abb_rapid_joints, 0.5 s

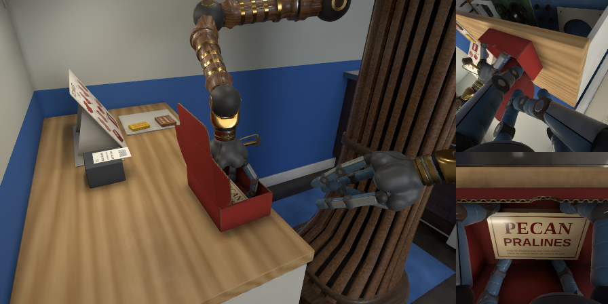R joints 22 86 -116 97 82 -65 33, 634 -16 882, 0 0 -100, 71 71 0, 127, tips 0 -77 179, 72 -3 179, -3 69 179, -70 1 179. L joints 92 91 -132 136 53 -6 4, 491 248 994, 50 -65 -57, -35 46 -82, 0, tips 0 -29 159, 32 -5 189, -1 -37 190, -32 -3 189. Torso joints 416. Base. Camera 950 608 1382, -41 -79 -46, -89 46 1
T_ROB_R: MoveAbsJ [21.9,86.2,-115.7,97.4,81.9,-65.1,33.3], vmax, fine, tool0;
T_ROB_R: g_MoveTo 126.9;
T_ROB_R: Set_thumb [0.0,-77.3,178.7];
T_ROB_R: Set_index [72.3,-3.1,178.8];
T_ROB_R: Set_middle [-3.0,69.3,178.7];
T_ROB_R: Set_ring [-69.6,1.2,178.5];
T_ROB_L: MoveAbsJ [91.6,90.9,-132.3,136.2,52.9,-6.2,4.0], vmax, fine, tool0;
T_ROB_L: g_MoveTo 0.0;
T_ROB_L: Set_thumb [0.0,-28.6,159.0];
T_ROB_L: Set_index [31.6,-4.8,189.4];
T_ROB_L: Set_middle [-0.9,-37.2,190.5];
T_ROB_L: Set_ring [-31.7,-3.5,189.4];
Set_torso [416.1];
Set_base [0.0,0.0,0.0];

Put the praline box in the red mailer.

T_ROB_R: MoveAbsJ [22.0,86.1,-115.8,97.5,81.8,-65.0,33.3], vmax, fine, tool0;
T_ROB_R: g_MoveTo 146.8;
T_ROB_R: Set_thumb [0.0,-84.6,178.8];
T_ROB_R: Set_index [81.6,-0.4,178.9];
T_ROB_R: Set_middle [-0.4,83.0,178.6];
T_ROB_R: Set_ring [-82.9,-0.5,178.5];
T_ROB_L: Set_thumb [0.0,-29.8,158.0];
T_ROB_L: Set_index [32.3,-5.2,189.3];
T_ROB_L: Set_middle [-0.9,-34.1,189.8];
T_ROB_L: Set_ring [-31.8,-3.2,189.7];
Set_base [-0.2,0.0,0.0];
